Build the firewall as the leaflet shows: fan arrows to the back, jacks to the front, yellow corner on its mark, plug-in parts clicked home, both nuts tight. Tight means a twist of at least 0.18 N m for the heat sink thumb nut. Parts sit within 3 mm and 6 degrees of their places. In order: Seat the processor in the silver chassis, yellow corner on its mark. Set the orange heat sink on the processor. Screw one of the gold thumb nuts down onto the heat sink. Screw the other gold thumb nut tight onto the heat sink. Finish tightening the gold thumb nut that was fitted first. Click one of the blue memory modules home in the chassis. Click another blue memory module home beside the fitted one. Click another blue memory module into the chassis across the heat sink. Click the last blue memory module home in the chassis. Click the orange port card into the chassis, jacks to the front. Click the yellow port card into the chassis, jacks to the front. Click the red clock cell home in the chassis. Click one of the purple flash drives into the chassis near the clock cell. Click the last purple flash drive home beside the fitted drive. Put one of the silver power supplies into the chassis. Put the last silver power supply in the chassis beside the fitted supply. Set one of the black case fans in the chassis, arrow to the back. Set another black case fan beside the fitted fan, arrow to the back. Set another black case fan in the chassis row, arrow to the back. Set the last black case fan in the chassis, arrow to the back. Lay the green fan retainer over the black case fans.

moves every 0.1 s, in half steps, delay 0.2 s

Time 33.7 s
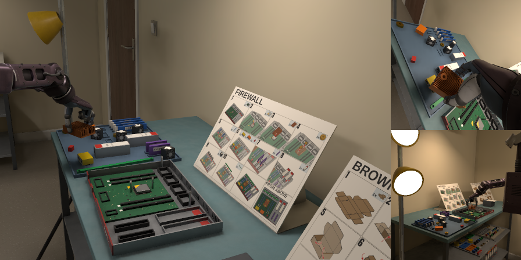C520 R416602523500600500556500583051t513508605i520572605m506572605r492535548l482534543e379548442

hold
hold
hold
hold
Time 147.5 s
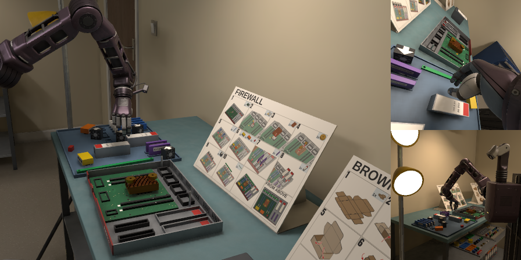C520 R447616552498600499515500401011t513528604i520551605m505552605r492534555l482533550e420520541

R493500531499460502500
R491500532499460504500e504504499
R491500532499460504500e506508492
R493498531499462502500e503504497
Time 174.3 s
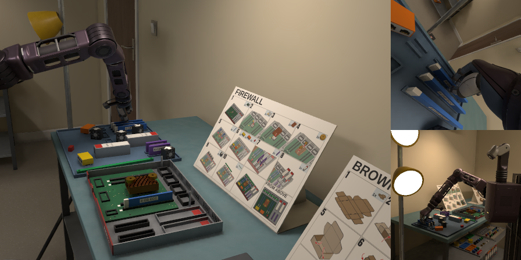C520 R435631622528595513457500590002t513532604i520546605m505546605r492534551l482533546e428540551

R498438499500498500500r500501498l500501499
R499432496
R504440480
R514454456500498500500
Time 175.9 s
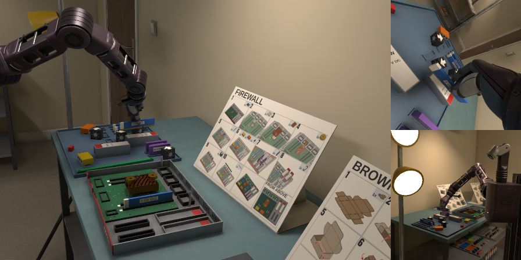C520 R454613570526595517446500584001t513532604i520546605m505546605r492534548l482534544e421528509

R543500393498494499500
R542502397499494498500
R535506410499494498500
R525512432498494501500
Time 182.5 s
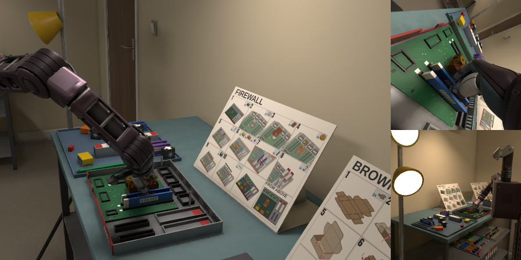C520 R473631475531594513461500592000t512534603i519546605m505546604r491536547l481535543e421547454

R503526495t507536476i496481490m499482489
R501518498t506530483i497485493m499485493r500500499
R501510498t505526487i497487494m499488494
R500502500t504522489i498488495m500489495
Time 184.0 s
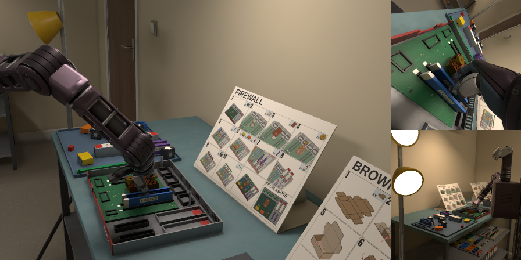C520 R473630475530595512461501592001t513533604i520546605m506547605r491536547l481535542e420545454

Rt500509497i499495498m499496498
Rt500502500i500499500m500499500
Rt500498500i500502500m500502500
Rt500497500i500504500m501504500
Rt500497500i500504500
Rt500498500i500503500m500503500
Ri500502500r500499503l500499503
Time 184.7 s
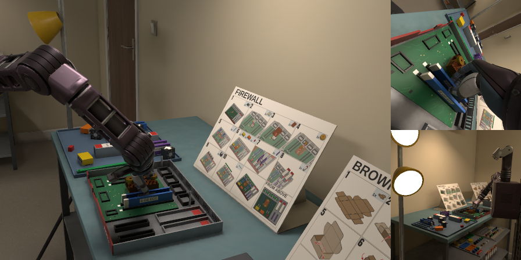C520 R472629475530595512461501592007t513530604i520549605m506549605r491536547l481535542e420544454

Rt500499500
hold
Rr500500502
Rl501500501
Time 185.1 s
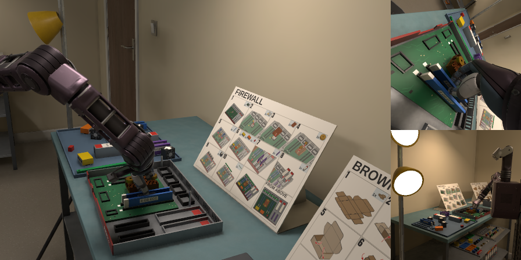C520 R472629475530595512461501592011t513529604i520552605m506551605r491535549l481534545e420544454

Rt500498500r500500502l501500501
hold
Rl500500501
R501494502r500499501
R501484502t500498500e502488501
R498468501e502472499
R497456503r500500501l501500501e502460499
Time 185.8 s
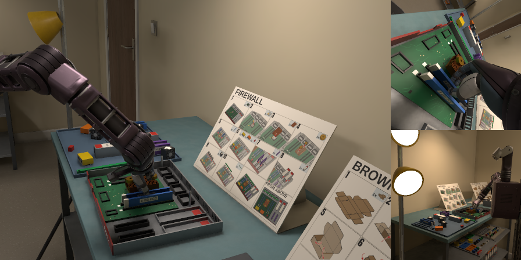C520 R472629475530595512461501592011t513528604i520552605m506551605r491534552l481534547e420544454

R497446503r500500502e500454500
R499442502t500501500l500500501e498452501
R498452501m499500500r500500502l500500501e500460500
R499458502l500500501e502462501
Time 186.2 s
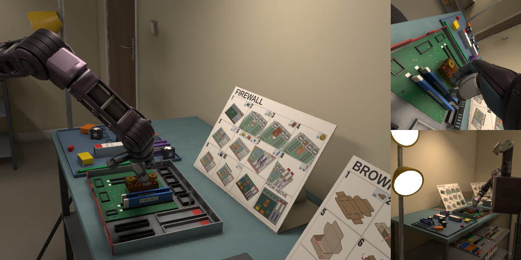C520 R472619475530595512461501592013t513526604i520552605m506551605r491534554l482534548e420536454

R501458502e502462501
R501456502l500500501e502462499
R499454502e502460499
R497452503e502456499
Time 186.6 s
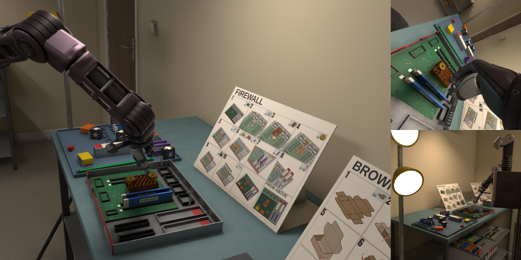C520 R473610475530595512461501592012t513527604i520552605m505551605r491534555l482534549e420527454

R496454501e502458501
R498458501e502462501
R499460502e502466499
R499462502e502466499
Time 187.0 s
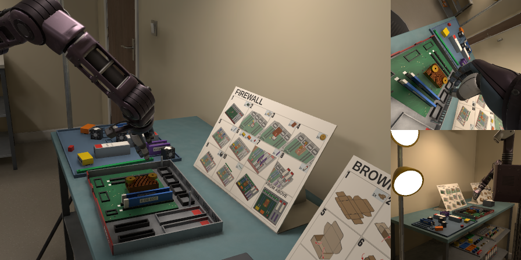C520 R472601475530595512461501592012t513527604i520552605m505551605r491534555l481534549e420517454

R499470502e504472501
R499484502e504486501
hold
hold
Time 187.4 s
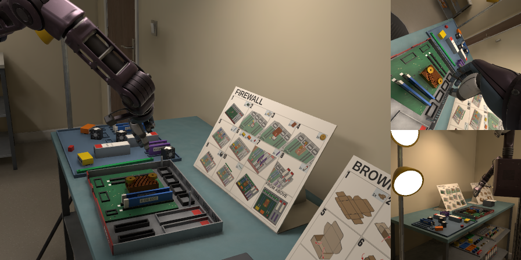C520 R472594475530595512461501592012t513527604i520552605m505551605r491534555l481534549e420510454

hold
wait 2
R501496504500502500500
R510494512505506496500
R524488524510516491500
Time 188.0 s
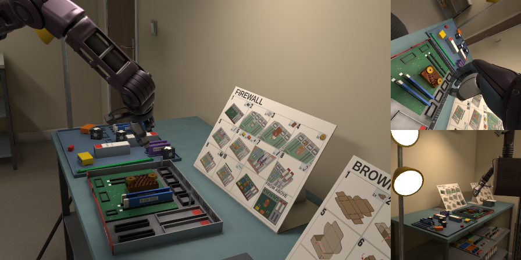C520 R472594475530595512461501592012t513527604i520552605m505551605r491534555l481534549e420509454

R538480536516526485500
R551468545521538481500
R561458548525548480500
R566450547530558482500
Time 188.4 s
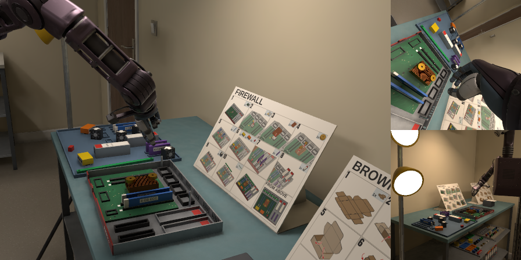C520 R477592479537592514471497596012t513527604i520552605m505551605r491534555l481534549e420509453

R568444544536568489500e482516474
R561444536539574498500e479518473
R546450528541576511500e477522472
R527460521541576523500e477524473
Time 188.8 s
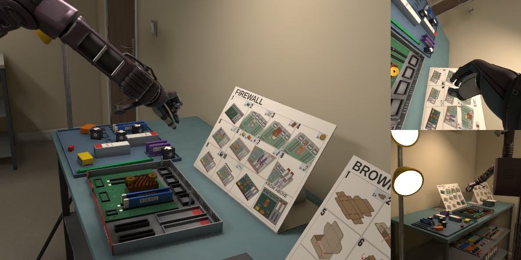C520 R492582488553584514508478597012t513527604i520552605m505551605r491534555l481534549e416510450

R510464512537572531500
R498458488524564530500e470520471
R490448459506554527500e463512469
R472450444496542528500e460504470
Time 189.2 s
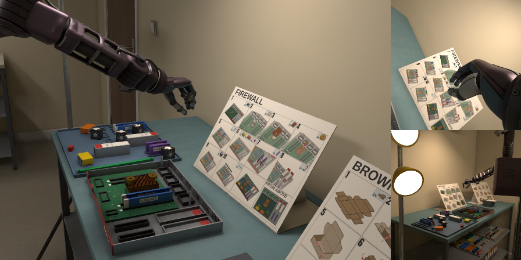C520 R498574492548587511559459570012t513527604i520552605m505551605r491534555l481534549e412514444

R456456444495532531500e458506471
R442464455498522534500e458510473
R433472466500512534500e464512478
R432478477499504532500e467514481
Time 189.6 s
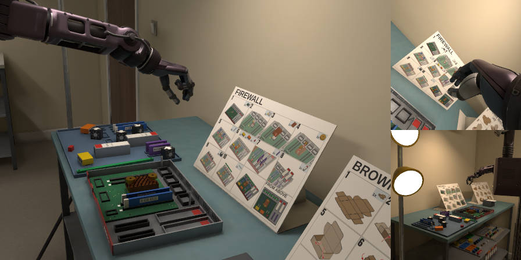C520 R493564482531595500584473546012t513527604i520552605m505551605r491534555l481534549e403516438

R435482486501500529500e474518485
R445486492501498525500e482518489
R459490496501498518500e485510492
R474494497500498513500e493506496
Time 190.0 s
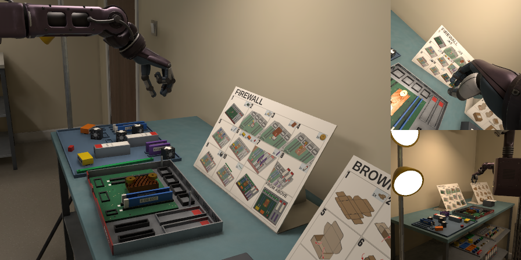C520 R479560476509600499591492541012t513527604i520552605m505551605r491534555l481534549e396519434

hold
R497498503
hold
hold
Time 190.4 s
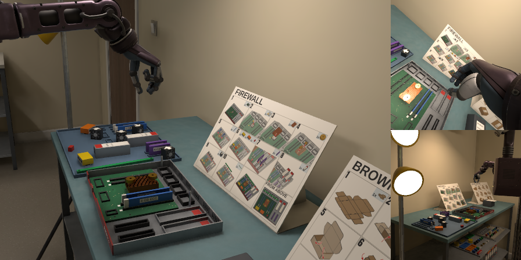C520 R473558475500600500591500542012t513527604i520552605m505551605r491534555l481534549e394520432

hold
R501504502
R501516502e500518500
R499530502e500534500
R499542502e500548500
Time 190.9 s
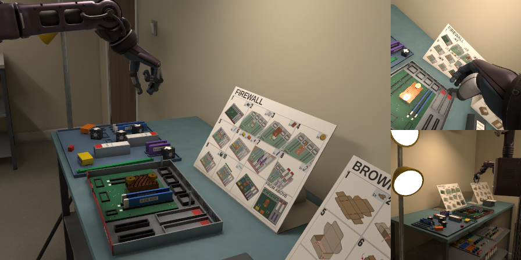C520 R473559475500600500591500542012t513527604i520552605m505551605r491534555l481534549e394520433

R499550504e500550500
R499562504e500552500
R499556504e500550500
R499550502e500550500
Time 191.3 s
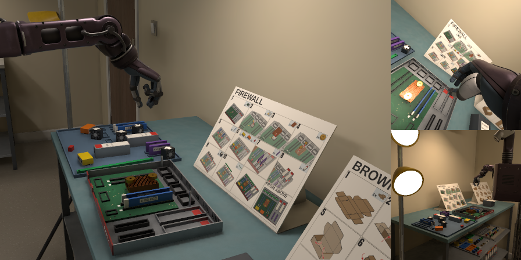C520 R473569475500600500591500542012t513527604i520552605m505551605r491534555l481534549e394528432

R499546502e500550500
R499548502e500550500
R501548502e500550500
R501546502e500548500
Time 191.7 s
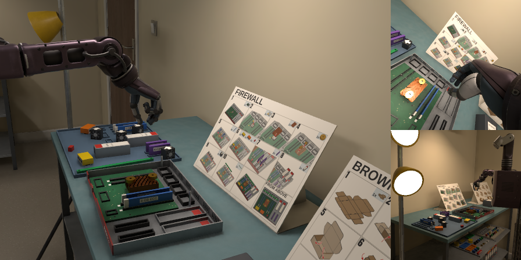C520 R473579475500600500591500542012t513527604i520552605m505551605r491534555l481534549e394538432

R499546502e500548500
R499546502e500550500
R499538502e500550500
R499524504e502540501
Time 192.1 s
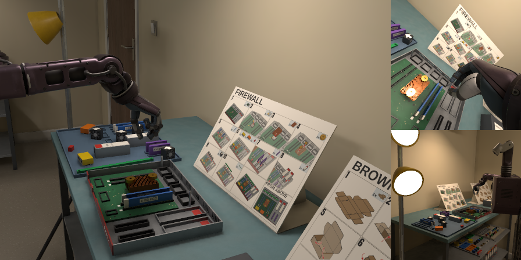C520 R473589475500600500591500542012t513527604i520552605m505551605r491534555l481534549e394548432

R499510504
hold
hold
hold
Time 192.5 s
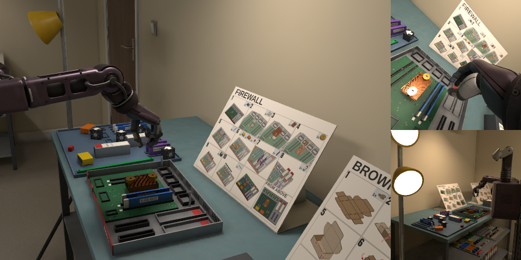C520 R473594475500600500591500542012t513527604i520552605m505551605r491534555l481534549e394556433

hold
R494504527500492500500t500498500i500501500m500502500
R485508555500482500500
R478514584500474500500
R474516600500470500500
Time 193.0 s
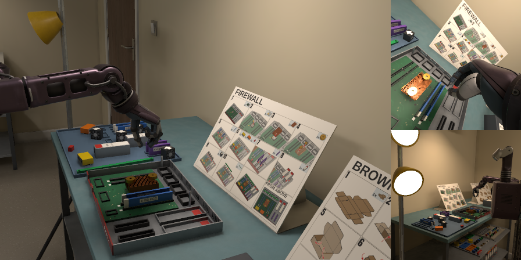C520 R472594477500600500590500544012t513527604i520552605m505552605r491534555l481534549e394556433

R473518609500466500500
R471518611500466500500
R472520613500464500500
R471518611502464499500
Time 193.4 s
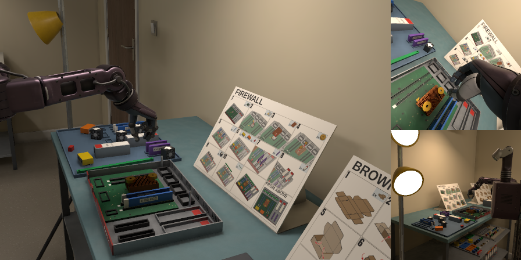C520 R468597495500600500579500561015t513525604i520553605m505553605r491534555l481534549e400556436

R469518612502464499500
R469518612500466500500
R469518612500466500500
R471518611500466500500
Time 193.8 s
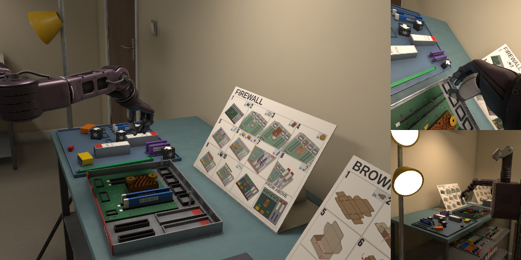C520 R462601518500600500561500579015t513525604i520553605m505553605r491534555l481534549e412558443

R471518611502466499500
R471518611500466500500
R471518609500466500500e555520584
R469518612500464500500e550516589
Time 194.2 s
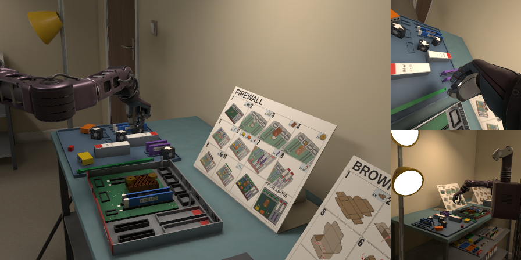C520 R457605540500600500540500591015t513525604i520553605m505553605r491534555l481534549e425562456

R469518612502464499500e542516596
R469518612502464499500e536518598
R471518609502466499500
R469518610500466500500
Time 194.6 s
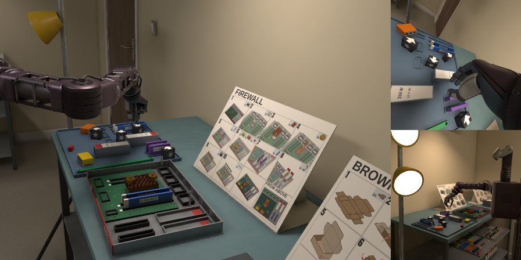C520 R451609563500600500516500599015t513525604i520553605m505553605r491534555l481534549e436566475

R469518610500466500500
R468518608500466500500
R470520607502466499500
R469522605502466499500
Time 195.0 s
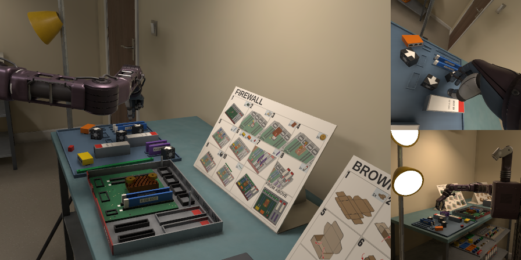C520 R446613586500600499492501600015t513525604i520553605m505553605r491534555l481534549e441570497

R472530601502468499500
R475536589502470499500
R483540560501476498500
R488536531501484498500e482516543
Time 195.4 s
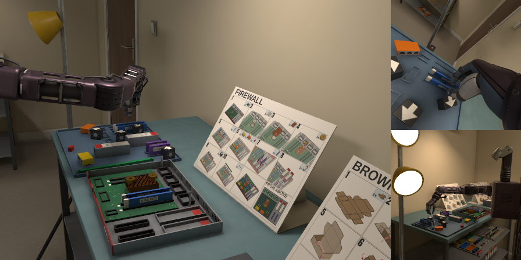C520 R440617607499600500468500595015t513525604i520553605m505553605r491534555l481534549e438575521

R495526510e492506515
R499514502
hold
R498500499
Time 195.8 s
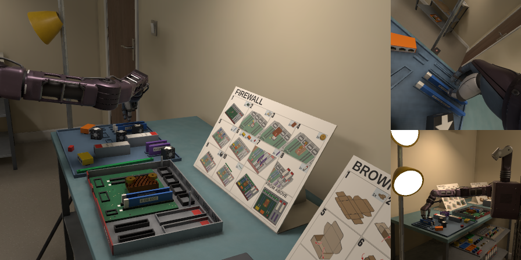C520 R438625616500600500456500590015t513525604i520553605m505553605r491534555l481534549e434578532

hold
hold
hold
hold
hold
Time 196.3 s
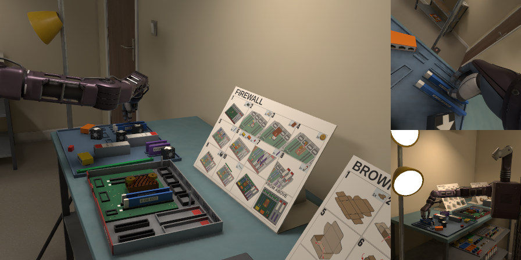C520 R438626616500600500457500590015t513525604i520553605m505553605r491534555l481534549e434578532

R496498499
hold
hold
R498498499
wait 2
R498506501
R500514500
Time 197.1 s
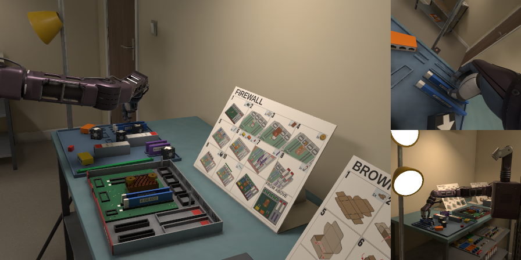C520 R438626616500600500457500590015t513525604i520553605m505553605r491534555l481534549e434578532

R500518500
R500516500
R498512501
R498510501
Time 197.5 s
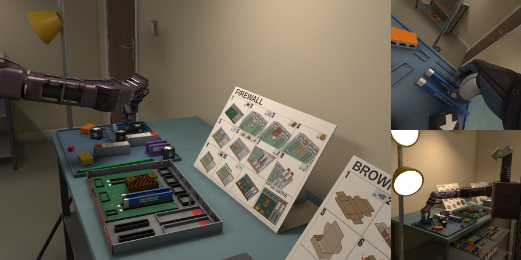C520 R438628616500600500457500590015t513525604i520553605m505553605r491534555l481534549e434579532

hold
hold
R496500499
Rt500504500i500495500m500495500l501499501
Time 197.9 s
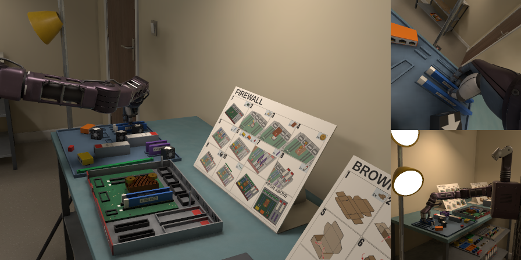C520 R439630616500600500457500590015t513525604i520553605m505553605r491534555l481534549e433581533

hold
Rt500504500i499494500m500495500
Rt500504501i499494500m500495500
Rt500503500i500494500m500495500
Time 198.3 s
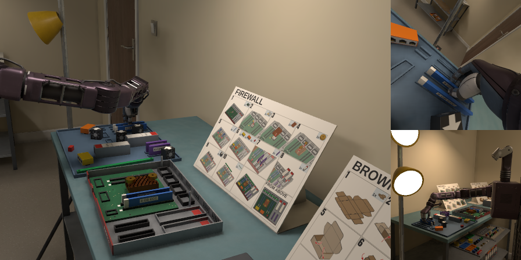C520 R438631616500600500457500590008t513528604i520549606m505549605r491534555l482533550e433581532

Rt500504500i500497500m500495500
Rt500504499i499497499m500499499
Rt501510496i498495497m500497497r500500499l500500498
Rt501516494i498492496m500495496r500500497
